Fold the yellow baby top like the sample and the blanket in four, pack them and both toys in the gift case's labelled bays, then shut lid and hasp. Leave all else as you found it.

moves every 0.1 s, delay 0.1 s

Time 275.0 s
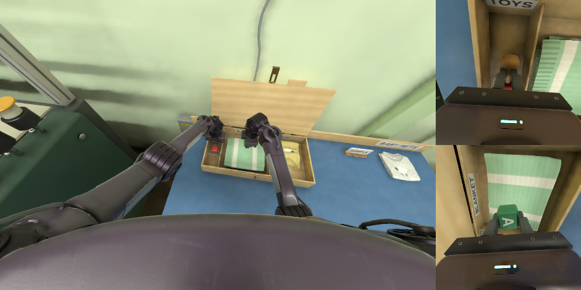C558 R537665355500598521500521402040e555623256 L495691369502599510598500482013e459595292 E500557

L499499497
L498501497
L498502497e504498500
L499502496e504500499
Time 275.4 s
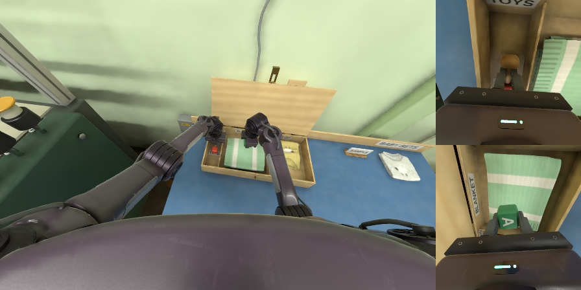C558 R537665355500598521500521402040e554623256 L495692369502599510598500482013e460594292 E500557

L499503496e505498500
L498502497
L498503497
L498504497
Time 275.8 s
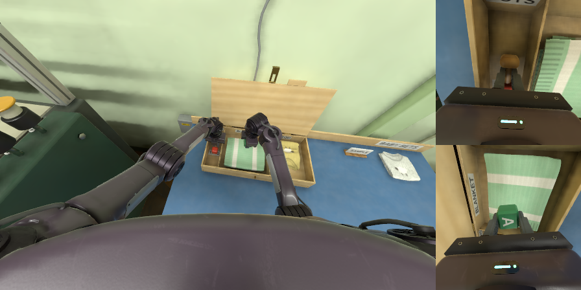C558 R537665355500598521500521402040e554623257 L495694369502599510598500482013e462593293 E500557

L498503496
L498497497
L499497496
hold
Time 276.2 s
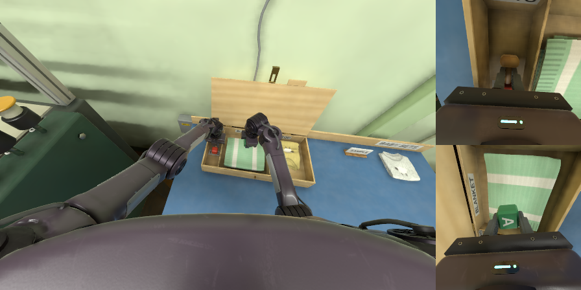C558 R537665355500598521500521402040e554623257 L495695369502599510598500482013e462593293 E500557

hold
hold
hold
L498498496500500500515
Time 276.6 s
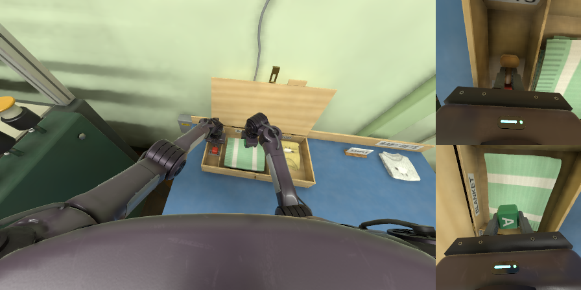C558 R537665355500598521500521402040e554623256 L495695369502599510598500482013e462593293 E500557

hold
hold
hold
hold
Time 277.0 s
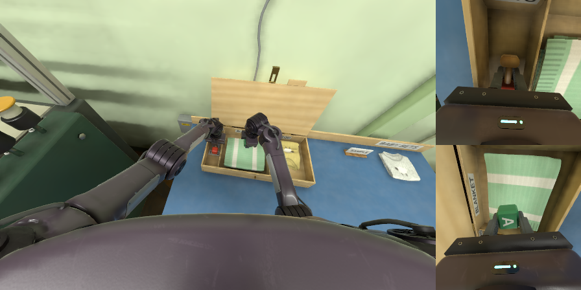C558 R537665355500598521500521402040e554623256 L495695369502599510598500482028e462593293 E500557

hold
hold
L501490498502500500500e499492506
L500482498e494489509
L495475495e484495508
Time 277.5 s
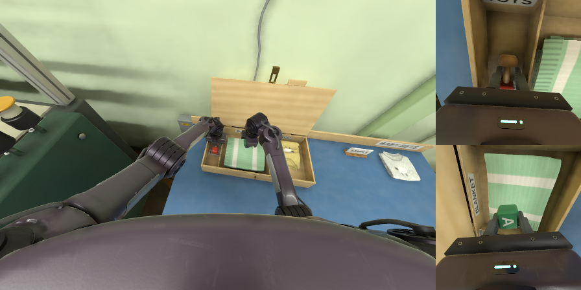C558 R537665355500598521500521402040e554623257 L496691369502599512598500482028e461591295 E500557

L495470492
L496468491501500499500
L497470493
L496476495501500500500
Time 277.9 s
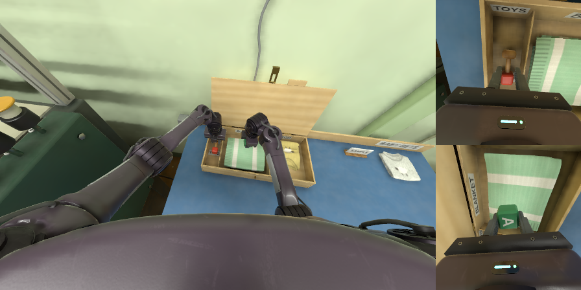C558 R537665355500598521500521402040e555623256 L495679367502599514598500482028e449594295 E500557

L494482496501499500500
L490487495
L487487494501498499500
L484486491501497499500
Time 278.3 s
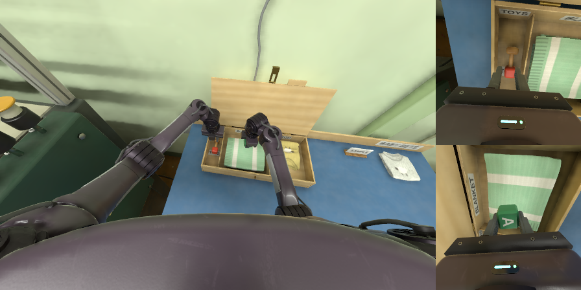C558 R537665355500598521500521402040e554623256 L491672365503599515599500484028e442597293 E500557

L480486488501497499500
L477486486501498499500
L474486483501497500500
L472487480501497500500
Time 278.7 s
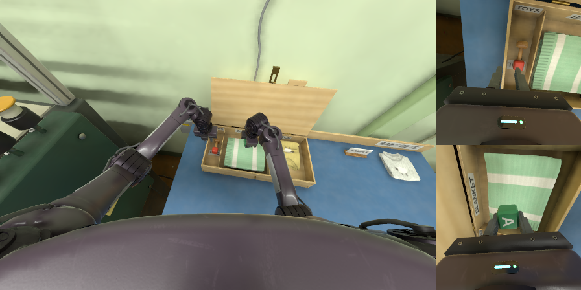C558 R537665355500598521500521402040e555623257 L482666360503598518599499488028e432602288 E500557

L469488477502497499500e467505486
L466489475502497499500e453491491
L463491471501497499500e447483491
L462493469501497499500e448482486
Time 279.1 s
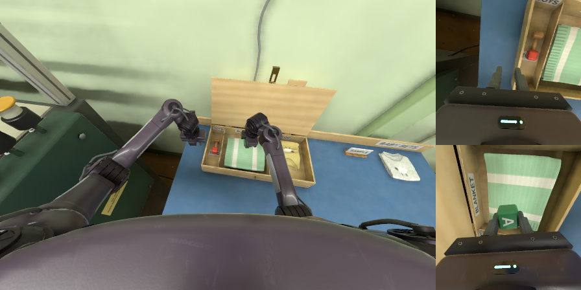C558 R537665355500598521500521402040e555623257 L467662349503598521600498493028e412600282 E500557

L462495467501497499500e450480482
L464496467e453475481
L466497469500498499500e456470481
L467497472501497499500e461470479
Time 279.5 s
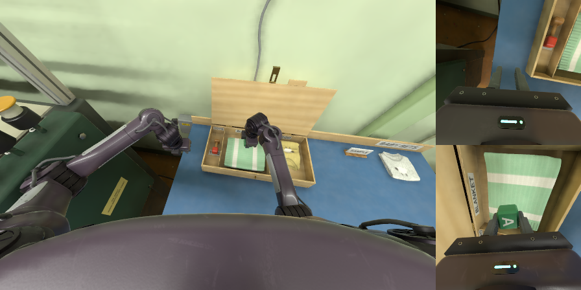C558 R536665355499598521500521402040e552623257 L452660336503597523600498496028e390591275 E500557

R490498500 L505503501499501497500
hold
R499500500
L503501500500501499500
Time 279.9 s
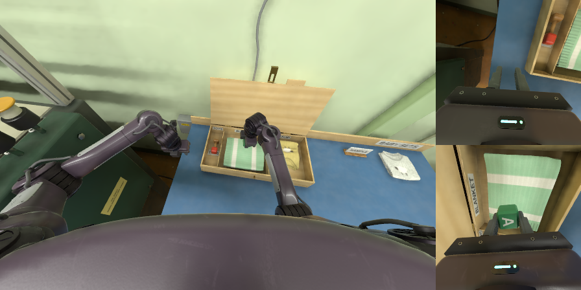C558 R535665356499598521500521402040e553623258 L453661337504597522600497495028e392592275 E500557

hold
Le506507501
Le508511498
Le509513496
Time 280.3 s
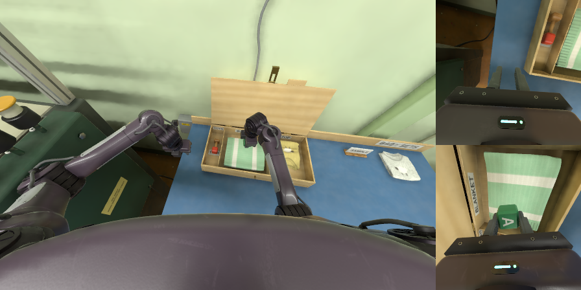C558 R536665356500598521500521402040e554623257 L456661337505597522600496494028e396594275 E500557

hold
hold
hold
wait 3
E511497
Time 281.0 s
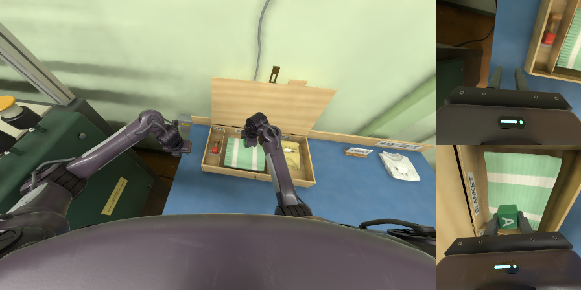C558 R536665356500598521500521402040e555623257 L456661337505597522600496494028e396594275 E500557

E536491
E569482
E601473
E624467
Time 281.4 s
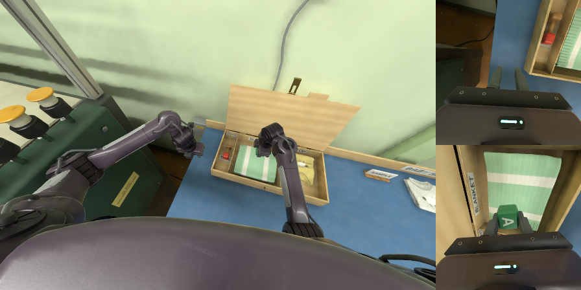C554 R565666342505598521476521405040e559624242 L483662343510597520595496470028e409595297 E514554

E634465
E629466
E609472
E577480
